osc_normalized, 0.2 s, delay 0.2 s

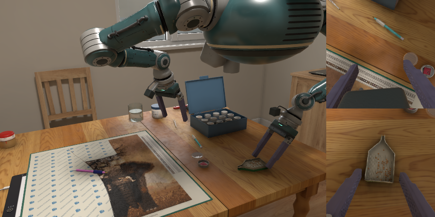R 25 -87 775, 9 57 -82, 99 -15 0, 66. L 254 127 896, 17 -30 -94, -87 -50 0, 80. Camera -536 504 1216, 88 -37 -31, -40 -92 -4

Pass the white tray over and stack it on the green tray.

[-0.007, -0.033, 0.178, 0.000, 0.000, 0.000, -0.84, 0.000, 0.000, 0.000, 0.000, 0.000, 0.000, -0.99]
